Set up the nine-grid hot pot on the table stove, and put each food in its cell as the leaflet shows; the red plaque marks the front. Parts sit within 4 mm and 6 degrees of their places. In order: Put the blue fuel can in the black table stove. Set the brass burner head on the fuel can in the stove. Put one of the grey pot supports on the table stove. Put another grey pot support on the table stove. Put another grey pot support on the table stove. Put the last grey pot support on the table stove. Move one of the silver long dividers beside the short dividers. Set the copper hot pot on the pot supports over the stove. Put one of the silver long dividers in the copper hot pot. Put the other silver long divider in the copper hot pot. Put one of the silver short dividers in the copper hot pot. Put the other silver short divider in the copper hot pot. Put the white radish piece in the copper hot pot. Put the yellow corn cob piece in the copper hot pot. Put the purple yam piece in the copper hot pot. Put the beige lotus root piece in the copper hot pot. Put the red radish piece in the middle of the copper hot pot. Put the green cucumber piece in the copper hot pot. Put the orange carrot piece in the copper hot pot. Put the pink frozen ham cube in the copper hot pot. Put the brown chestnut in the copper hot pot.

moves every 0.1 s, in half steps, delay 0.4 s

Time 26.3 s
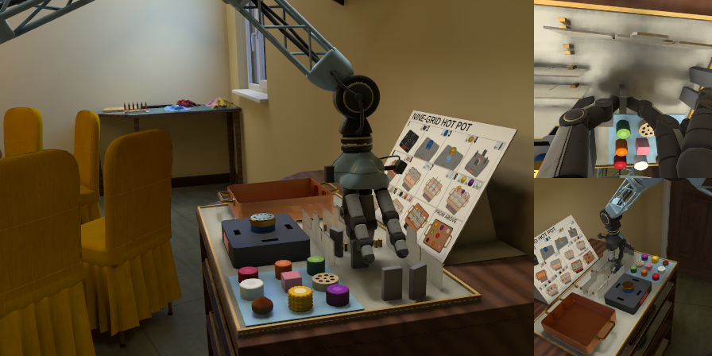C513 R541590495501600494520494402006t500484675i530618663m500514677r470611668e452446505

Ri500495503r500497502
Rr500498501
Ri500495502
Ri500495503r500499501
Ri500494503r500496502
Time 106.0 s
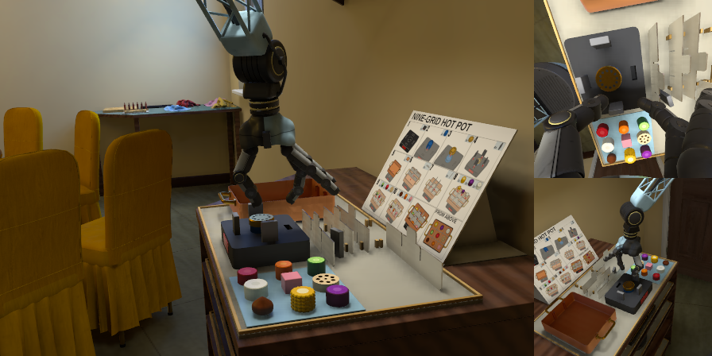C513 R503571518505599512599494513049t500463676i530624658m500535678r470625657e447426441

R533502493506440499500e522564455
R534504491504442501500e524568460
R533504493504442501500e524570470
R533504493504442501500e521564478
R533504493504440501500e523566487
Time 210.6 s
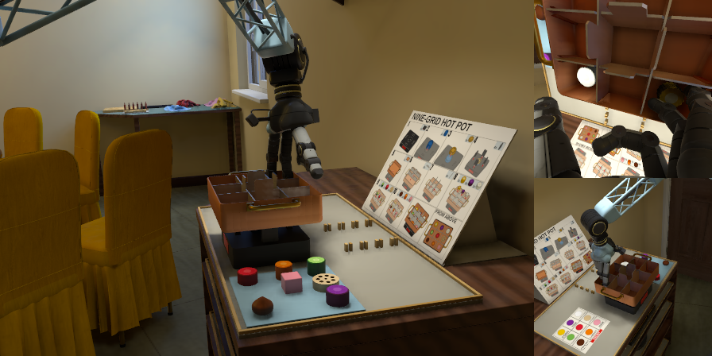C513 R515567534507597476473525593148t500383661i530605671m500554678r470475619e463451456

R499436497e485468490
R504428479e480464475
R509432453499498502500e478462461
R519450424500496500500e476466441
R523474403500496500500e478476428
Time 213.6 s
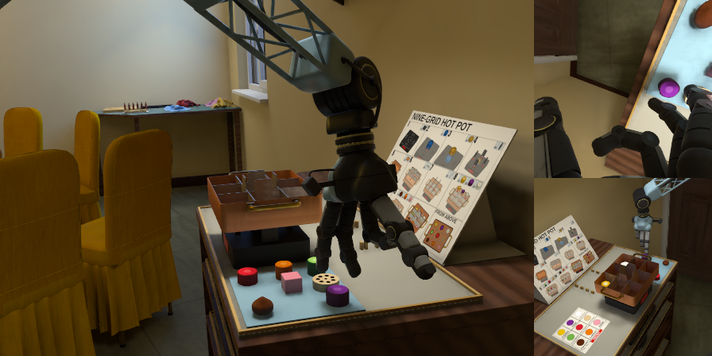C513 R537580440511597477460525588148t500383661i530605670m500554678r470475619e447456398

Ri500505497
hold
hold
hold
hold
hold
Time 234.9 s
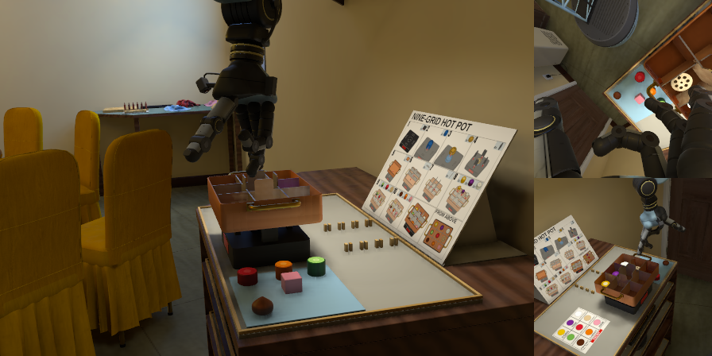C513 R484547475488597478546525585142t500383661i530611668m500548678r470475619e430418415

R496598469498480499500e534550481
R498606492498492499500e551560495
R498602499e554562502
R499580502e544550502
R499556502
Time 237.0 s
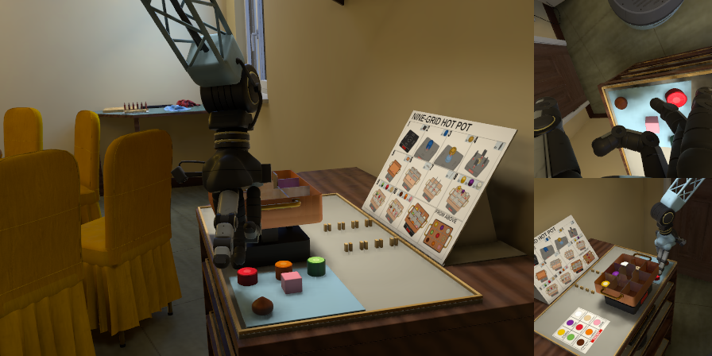C513 R482580457498596473509527596151t500383661i530620661m500558678r470475619e439435404

hold
Ri500504496
hold
Ri500505496
hold
Ri500504496
Ri500500499
Ri500497502
Ri500495504
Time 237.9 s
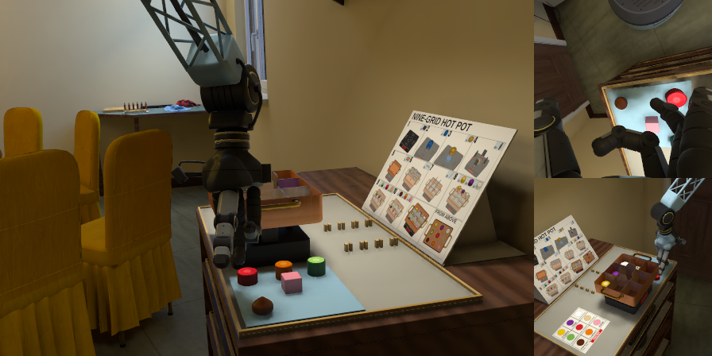C513 R482580457498596473509527596151t500383661i530619662m500558678r470475619e439435404

hold
hold
hold
hold
hold
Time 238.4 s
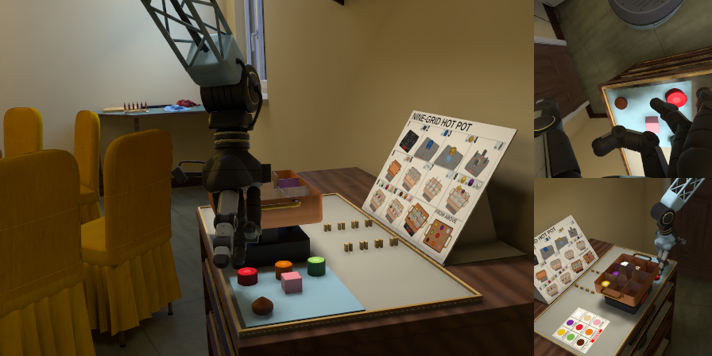C513 R482580457498596473509527596151t500383661i530616664m500558678r470475619e439435404

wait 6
R512522508
R522542517
R526548519e536546511
R521534511
R511522505
R509514504
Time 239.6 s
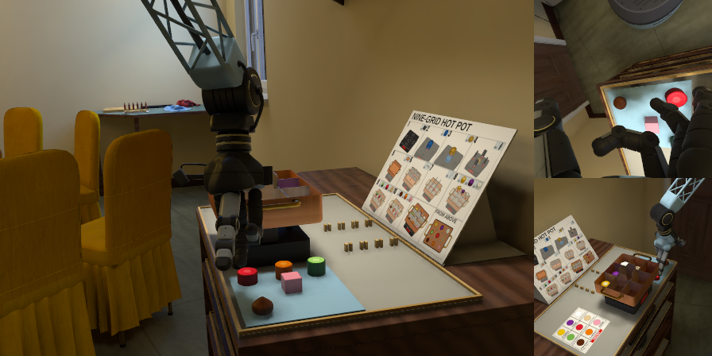C513 R484585459497596473509527596152t500383661i530615664m500558678r470475619e442439406

hold
R502502501
hold
hold
hold
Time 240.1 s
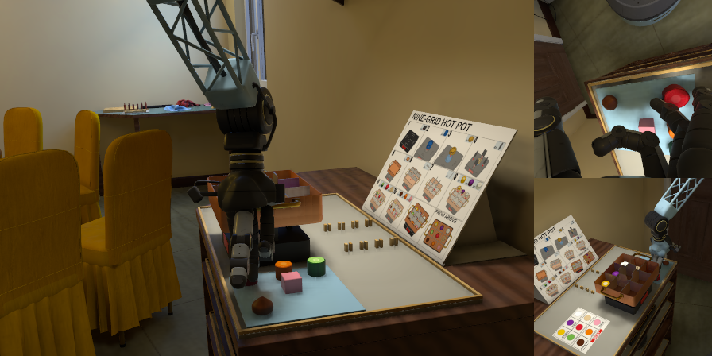C513 R488590461497596473509527596152t500383661i530615664m500558678r470475619e447444407

Ri500494504m500505500
Ri500487508
Ri500488508
Ri500486508
Ri500486508m500506499
Rm500510498
Rm500513498
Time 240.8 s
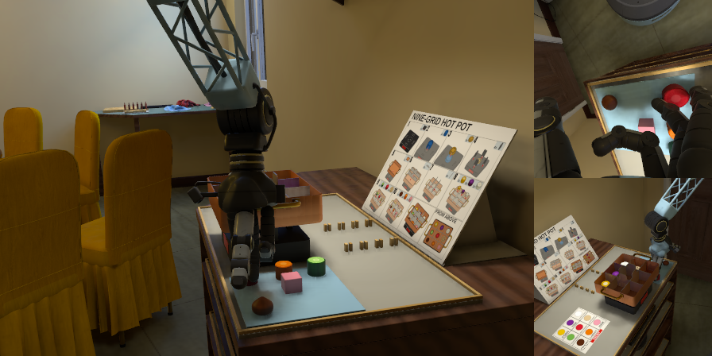C513 R488590461498596473509527596152t500383661i530609668m500560678r470475619e446444407

Rm500515498
hold
hold
R491486496
R481468490
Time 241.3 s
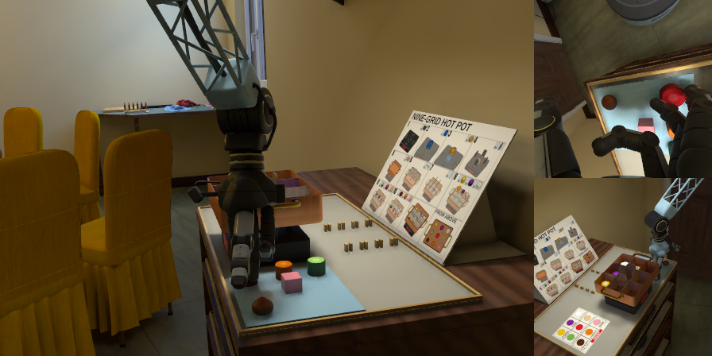C513 R488590461498596474509527596152t500383661i530607671m500558678r470475619e446444407

R470442483500500500500e460452484
R470424480e447440479
R481408485e442434486
R493398496e445432497
R503394509499498502500e451438506
R510396521499496502500e460446514
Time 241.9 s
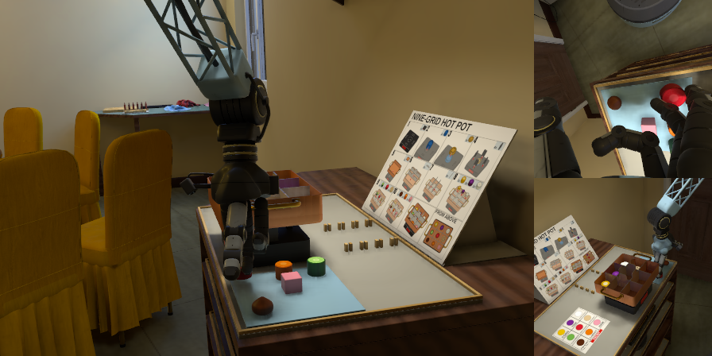C513 R484582458498596473509527596152t500383661i530607670m500558678r470475619e439435404

R519406541499490502500e476458522
R525416560500486500500e492470531
R532436576499480502500
R537454586499478502500
R540474596500476500500e545516548
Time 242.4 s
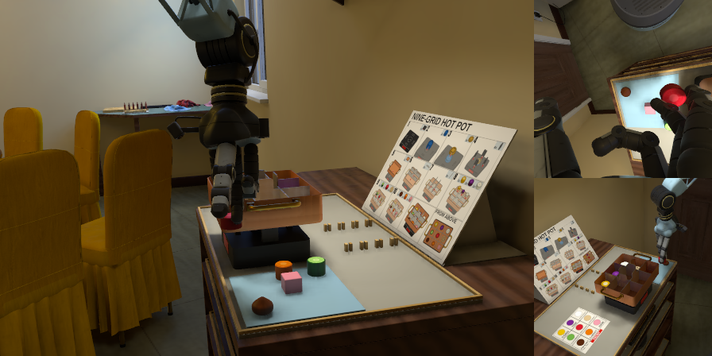C513 R483556460499596473507527596152t500383661i530607670m500558678r470475619e427420406

R541486598500476500500
R541492598500474500500
R542496600500474500500e551530557
R541506598501474498500e552536556
R539520593501476498500e552540556
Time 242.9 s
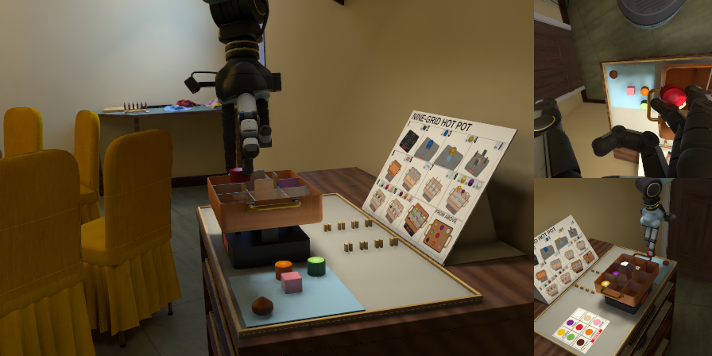C513 R492543481503596473489527596152t500383661i530607670m500559678r470475619e435421418

R531538573501480498500e547542548
R519554551501486498500e539542535
R511554524e527534518
R503542507
R500522500
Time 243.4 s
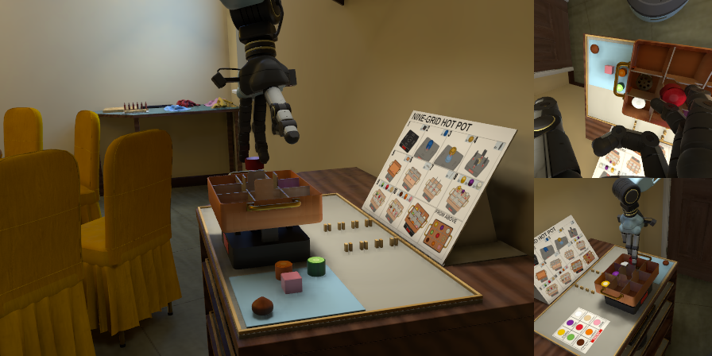C513 R503547507509596474467527590152t500383661i530607670m500559678r470475619e448430433

hold
hold
hold
hold
R495510497502504501500
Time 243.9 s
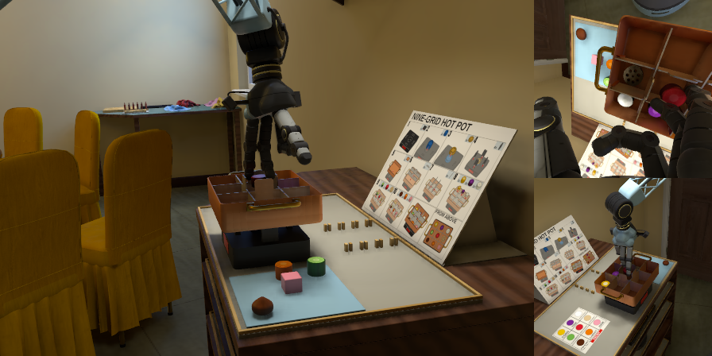C513 R504555510510596475464527589152t500383661i530607670m500559678r470475619e452435436

R493520496502510501500
R496532495
R498538499
R498542499e517526504
R500538500e515526503
R500532500e512520503
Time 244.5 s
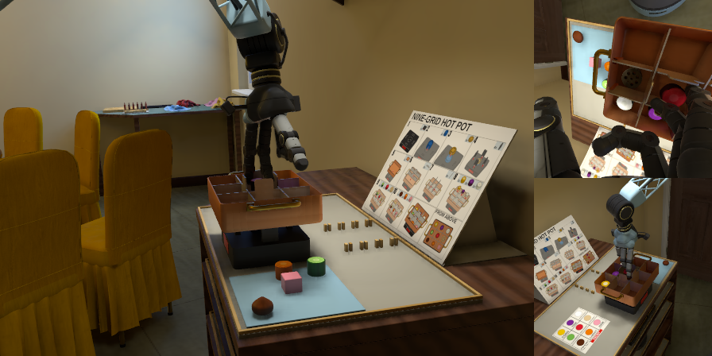C513 R503560509509597475468526591152t500383661i530607670m500559678r470475619e453437436

R500522500500500500500e508514503
R500510500
R498504499
hold
hold
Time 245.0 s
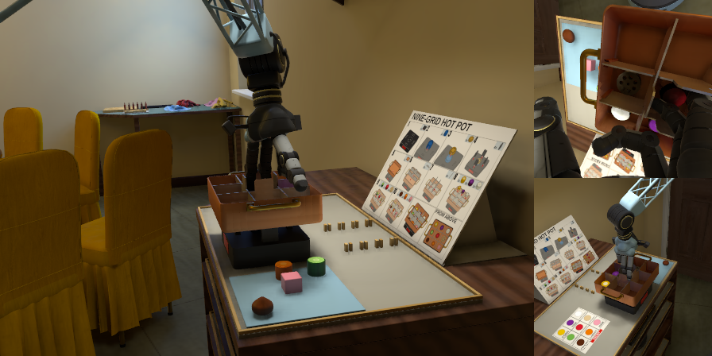C513 R503568510509596475468526591152t500383661i530607670m500559678r470475619e456442437

Ri500505497m500497500
Ri500508495m500495500
Ri500510493m500494500
Ri500504497m500497500
Ri500500499m500501500
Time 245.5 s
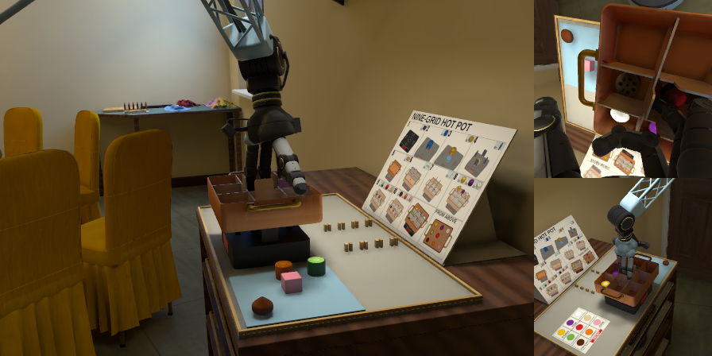C513 R503568509508596475468526591152t500383661i530608670m500558678r470475619e457442436

hold
Ri500497502m500502500
hold
Rm500501500
Rm500501500
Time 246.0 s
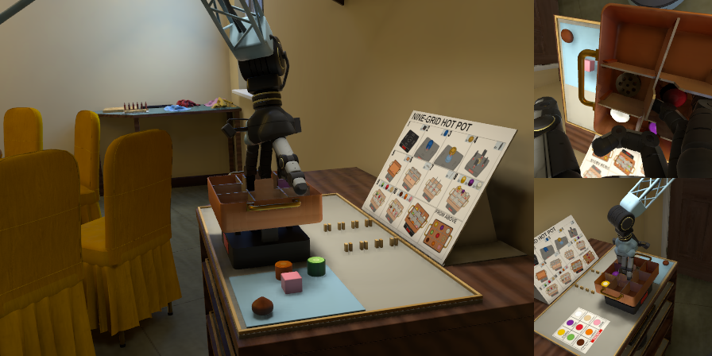C513 R503568509509596475468526591149t500383661i530613666m500555678r470475619e457442436

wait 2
R500484500
R500466500i500501500
R500446500
R500436500e479468491
R500430500i500503497e479468491
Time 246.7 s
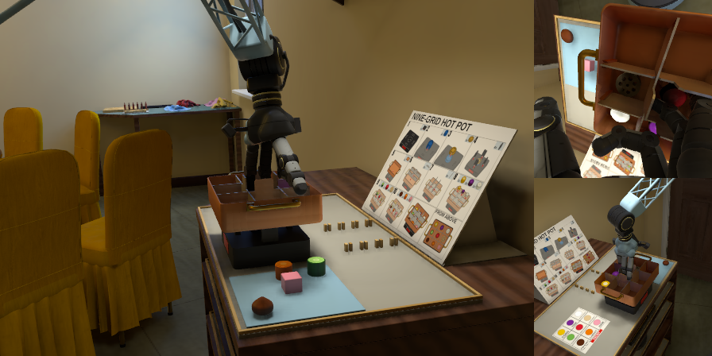C513 R503567510508597475468526591150t500383661i530611667m500556678r470475619e456442436

R504428498i500505496e477466492
R515432481498494499500i500502498e475468484
R531440460498488499500i500497502e475476469
R549468436499482502500e481494456
R562494421499476502500e488510449
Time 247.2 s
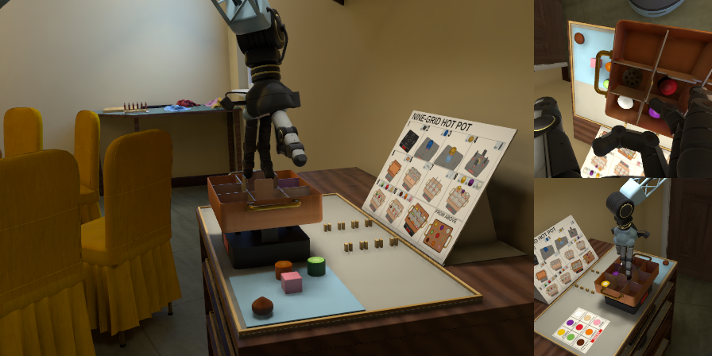C513 R504550509509597475468526591150t500383661i530616664m500556678r470475619e451433434

R567512412498474499500e491518444
R568512411499474497500e492520442
R567514412499474497500e493524445
R569516414498472499500e494526448
R564528417498474499500e497532453
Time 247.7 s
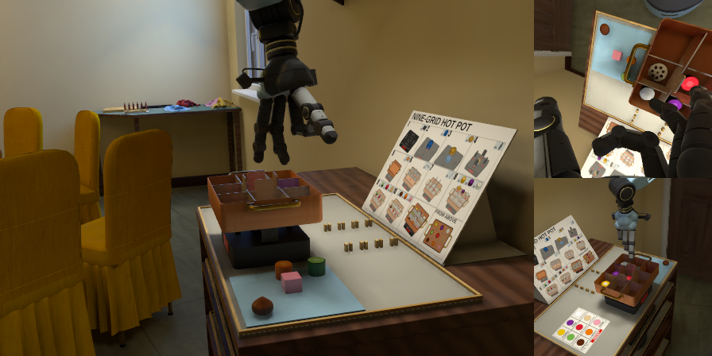C513 R516545494513596476453527584150t500383661i530612667m500556678r470475619e446432423

R557544425499478497500e502538456
R537572450499484497500e514548471
R519594474e523554487
R505606496e529556500
R501600503e528552504
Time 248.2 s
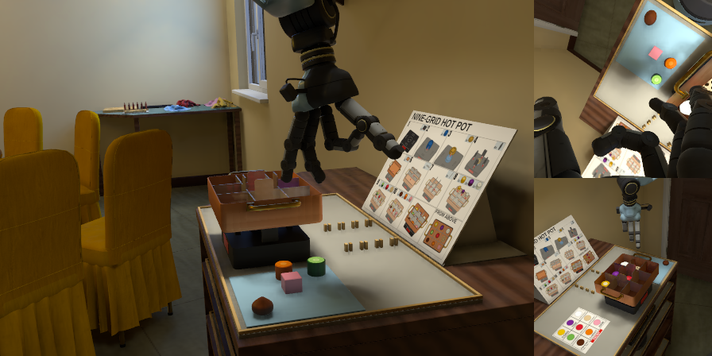C513 R534553471519596480434528570150t500383661i530612667m500556678r470475619e446440410

R499580502e523542505
R497556501e515530503
R499526502
R498508499
hold
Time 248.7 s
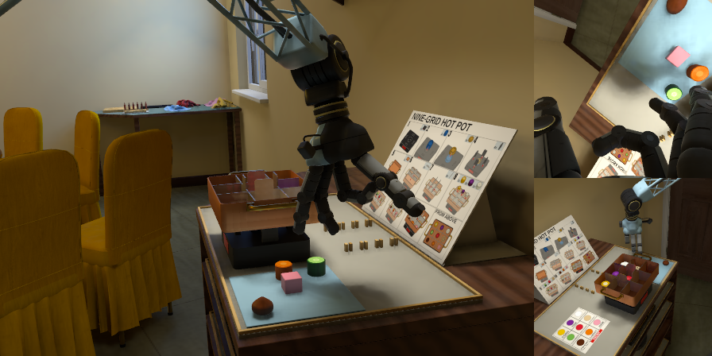C513 R536576469519596480433528569150t500383661i530612667m500556678r470475619e452454409

hold
Ri500503497m500508500
hold
Ri500503498
hold
hold
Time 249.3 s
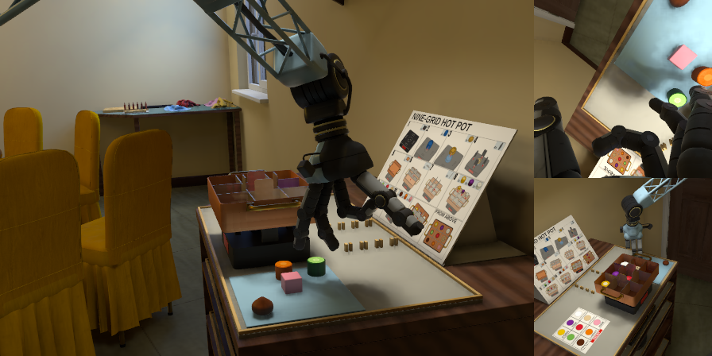C513 R535578469520596480433528569150t500383661i530612667m500556678r470475619e453455409

Rm500501500
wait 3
R502522516500498500500
R503542528
R505548532
R503534524e518526517
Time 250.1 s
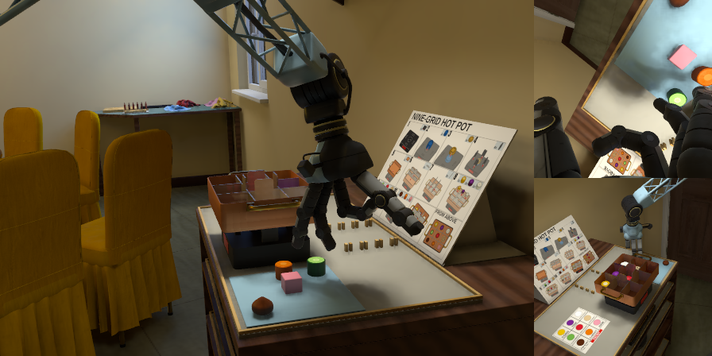C513 R535578469520596480433528569152t500383661i530615665m500564678r470475619e453455409

R502520516e510520507
R502514511
R501508506
R499502502
hold
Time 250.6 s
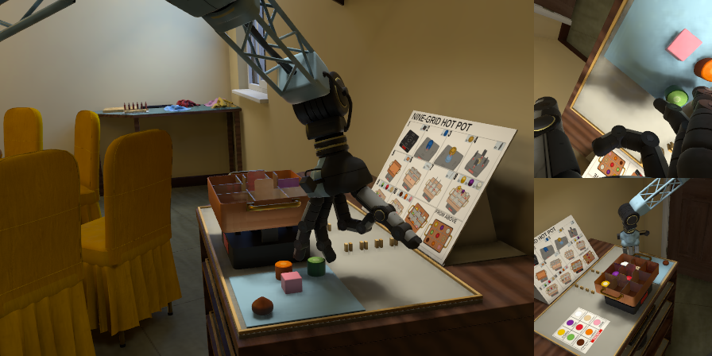C513 R536588475520596480433528568152t500383661i530615665m500564678r470475619e458462414

R500500500
hold
hold
Ri500489507m500502500
Ri500488508
Ri500489507m500502500
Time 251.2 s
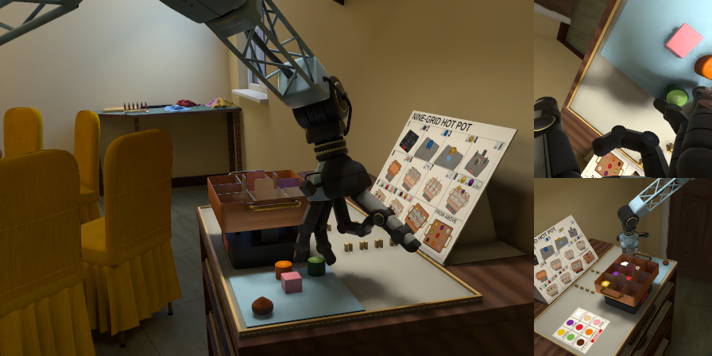C513 R536588476520596480433528568152t500383661i530615665m500564678r470475619e458462414

Ri500489506m500503500
Ri500488507m500506499
Ri500489506m500510499
Rm500514498
Rm500515498
hold
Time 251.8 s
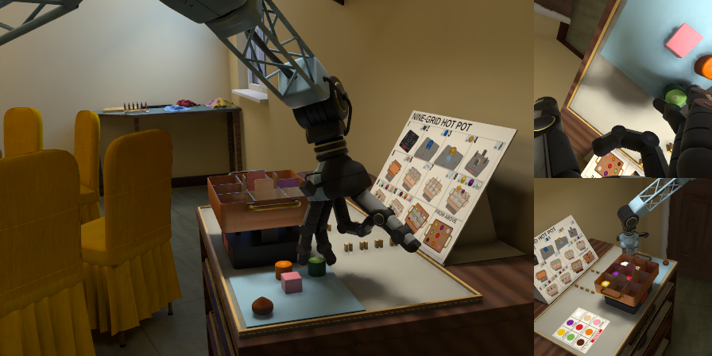C513 R536588476520596480433528568152t500383661i530606671m500562679r470475619e458462414

hold
hold
hold
hold
hold
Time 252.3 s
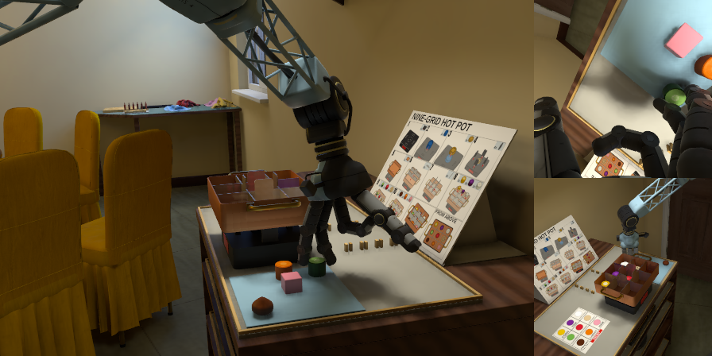C513 R536588475520596480433528568152t500383661i530606671m500564679r470475619e458463414

R500502500
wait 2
R498484489
R495464478
R493436467e471458471
R491418466e465450470
R497400476e462440478
R498390492e465436491
R497386508e468438501
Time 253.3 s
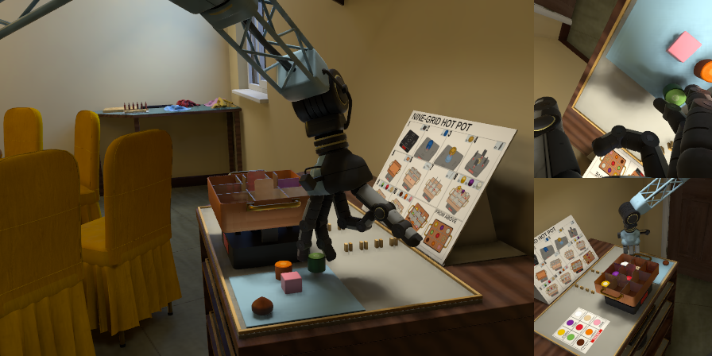C513 R535580471520596480433528568152t500383661i530607671m500564679r470475619e455458411

R492392516500504500500e473442509
R475414541500512500500e484448525
R457438570499518502500e495456544
R445462591499522502500e507466559
R442474596499526502500e512474563
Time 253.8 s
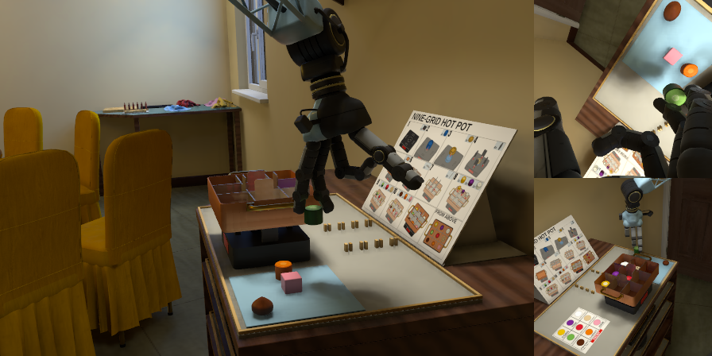C513 R534555470520596480433528569152t500383661i530607671m500564679r470475619e446442409

R440480595499526502500e515478565
R442482596499526502500e514480566
R441480597500526500500e511482567
R439480596500526500500e511486567
R440482595501524503500e510488569
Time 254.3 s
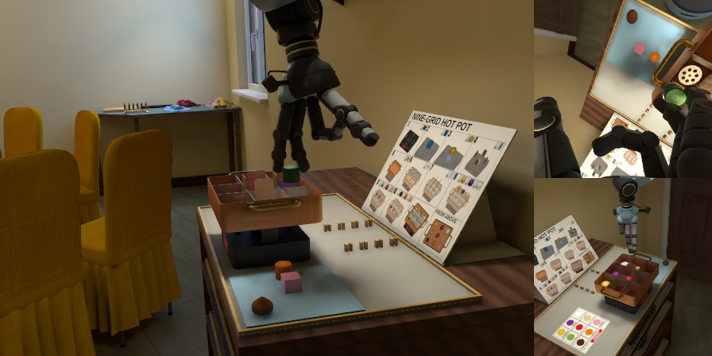C513 R521544491516596476448529581152t500383661i530607671m500564679r470475619e447433422

R442484596501524503500e510490569
R443498594502524501500e514500569
R447516585500522500500e519510565
R464550555499516502500e525526550
R482572527e529538529
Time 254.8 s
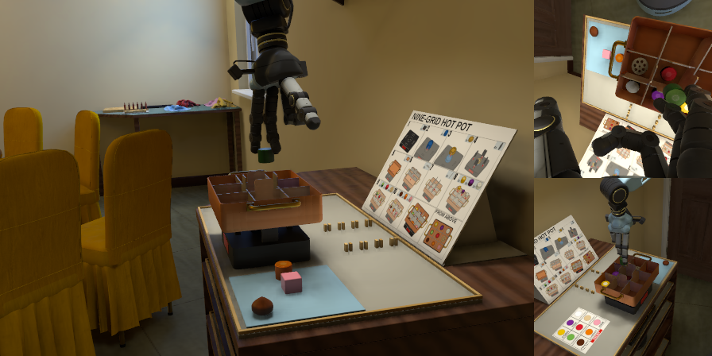C513 R506539516510596473468529590152t500383661i530607671m500564679r470475619e449429440

R496572507502502501500
R499550502
R500524500
hold
hold
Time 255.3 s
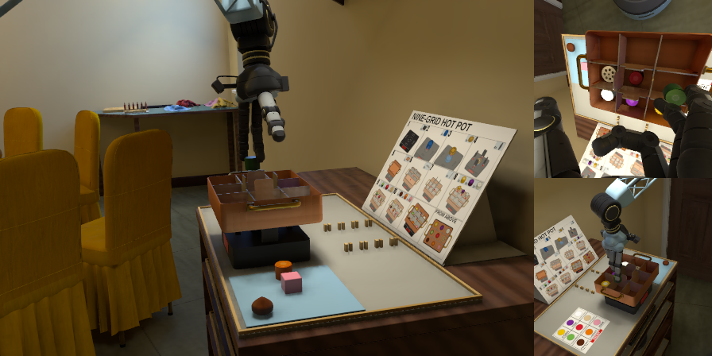C513 R498551528506596471479529593152t500383661i530607670m500564679r470475619e455435451

hold
hold
R500500500
hold
hold
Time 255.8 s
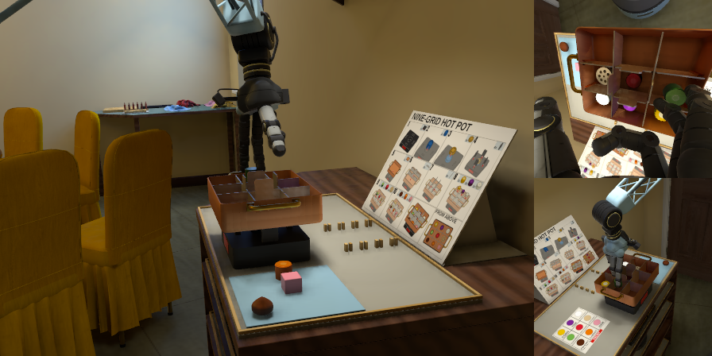C513 R498554528507596472478529593152t500383661i530607670m500564679r470475619e456436452

R502516501500498500500
R502532501500496500500
R501544503500496500500e515528503
R501546503
R500540500
R501530498
R498516499
hold
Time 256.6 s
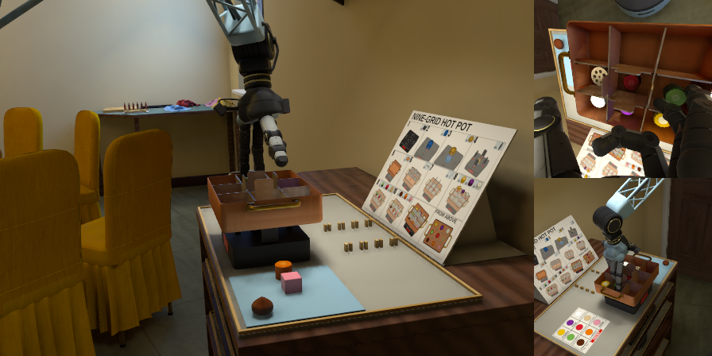C513 R498562529507596472476529593152t500383661i530607670m500564679r470475619e458441453

R500500500
hold
Ri500505497m500495499
Ri500508495
Ri500510493m500495499
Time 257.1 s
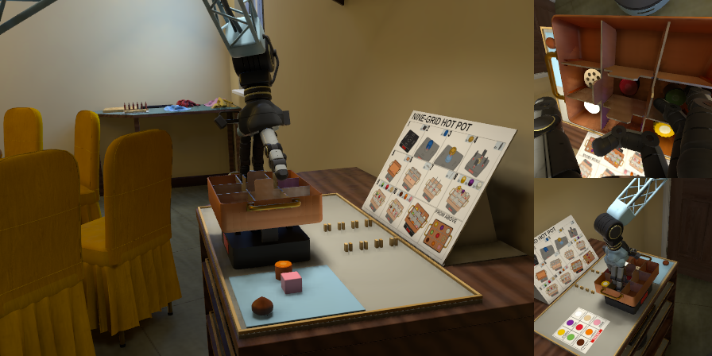C513 R498566529507596472476529593152t500383661i530607670m500564679r470475619e459443453

Ri500503497
R500500500i500498501m500500501
Ri500496503m500501500
Rm500501500
Ri500498501
hold
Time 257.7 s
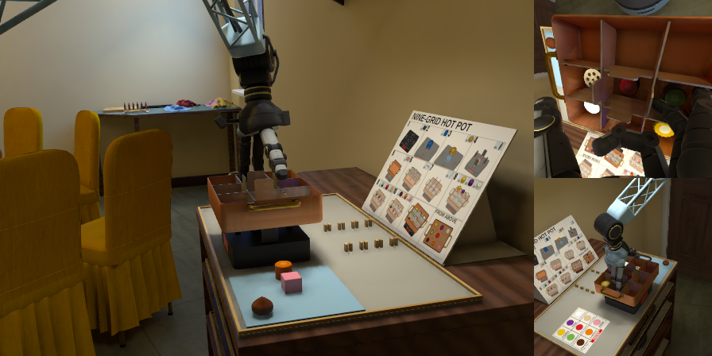C513 R498566529507596472476529593152t500383661i530613666m500559678r470475619e459443453

hold
R500486500
R500472500
R500454500e488478490
R500444500e485476486
R500438500
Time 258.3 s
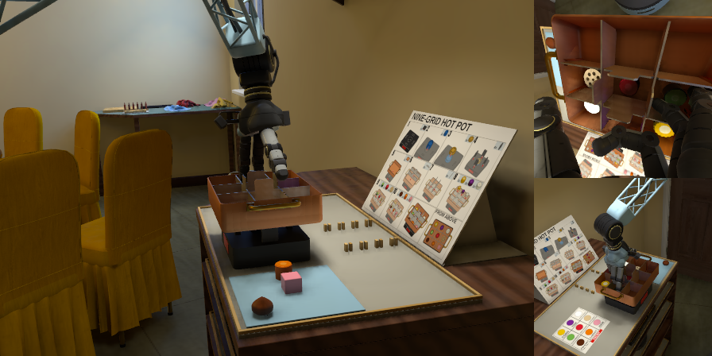C513 R498566529507596472476529593152t500383661i530610668m500560678r470475619e459442453

R501438496
R507436478500498500500
R513442451503496499500e470464451
R520464422504492498500e471472428
R524490401504490498500e471482416
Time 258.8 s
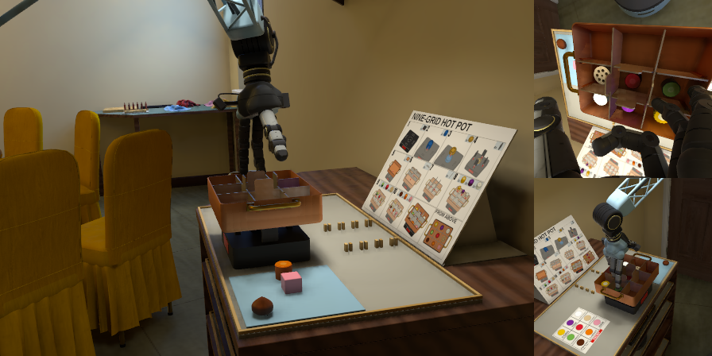C513 R498552528508596473476529593152t500383661i530610668m500560678r470475619e455435451

R527506393504490498500e471488414
R527510393505490496500e469494413
R529510394505490496500e466496413
R528512392505490496500e464498416
R528510392505490496500e463500418
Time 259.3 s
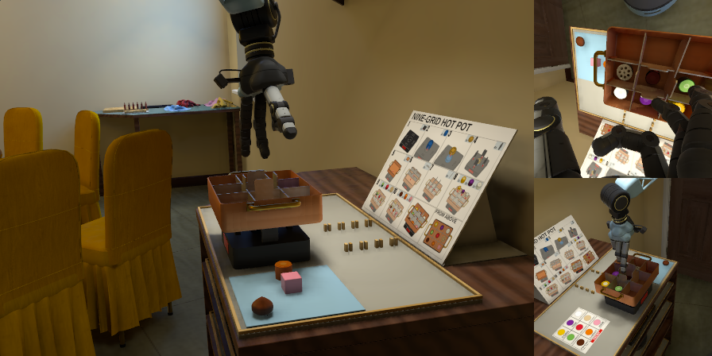C513 R503545509511596476470526592152t500383661i530610668m500560678r470475619e447428433

R526510391505490496500e462502420
R527510393505490496500e461506422
R528514396505490496500e463512425
R526528402504492498500e470522430
R522546412504492498500e482532440
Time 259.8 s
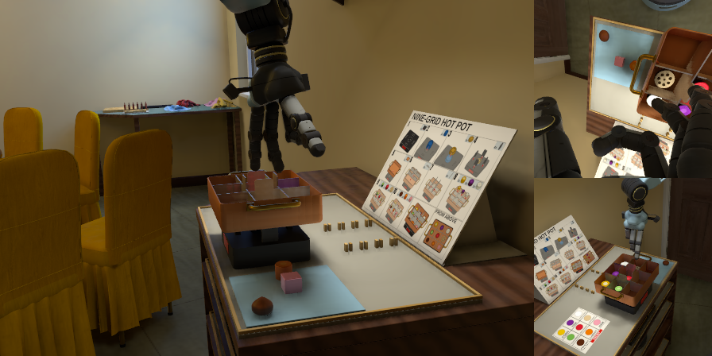C513 R511547481516597482463523590152t500383661i530610668m500560678r470475619e438428412

R516576443e505544460
R506596476501498498500e525550483
R500604500e539554499
R498598511e539552506
R495574516e532540509
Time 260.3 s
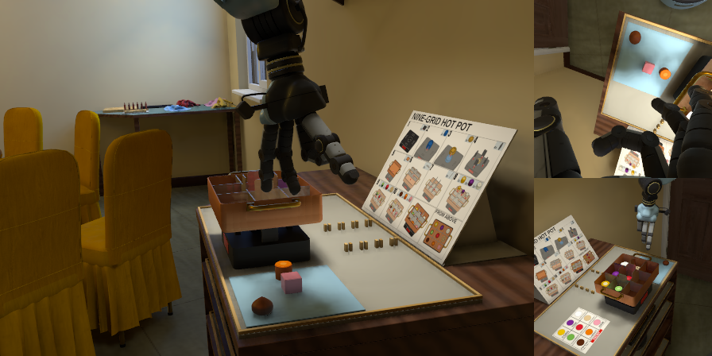C513 R516555460519597487457520588152t500383661i530610668m500560678r470475619e433435395

R494550520
R495520516
R497508505
hold
hold
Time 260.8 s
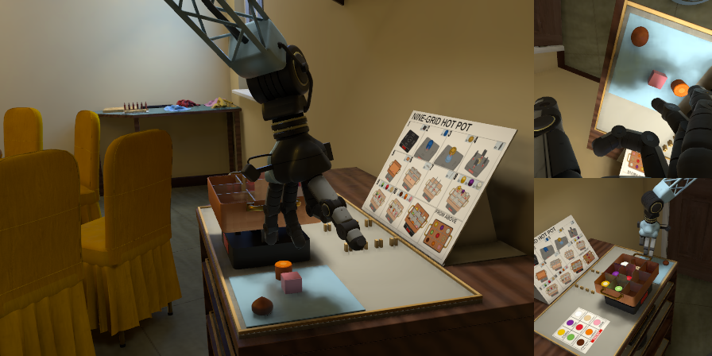C513 R516579461519597487457520588152t500383661i530610668m500560678r470475619e441447397

Ri500505497m500506500
hold
hold
hold
hold
